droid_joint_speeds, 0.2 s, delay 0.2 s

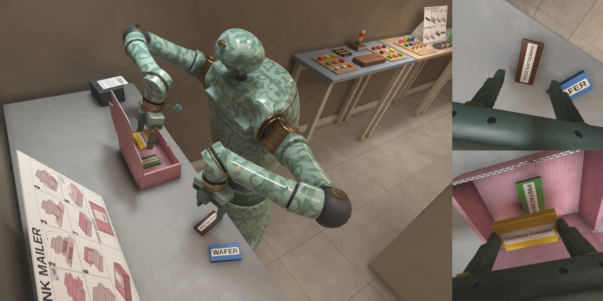R joints 131 21 -97 112 130 -101 122, 474 -41 976, 25 -1 -97, 1 100 -1, 84. L joints 134 72 -105 131 141 -113 113, 406 299 938, 1 0 -100, -29 96 -1, 67. Torso joints 194. Base. Camera 712 702 1636, -47 -58 -67, -84 53 13

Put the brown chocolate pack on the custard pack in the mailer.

[0.00, -0.12, 0.00, -0.10, 0.00, 0.02, 0.02, 0.25, 0.00, 0.00, 0.00, 0.00, 0.00, 0.00, 0.00, 0.39, 0.000, 0.000, 0.000, 0.00]
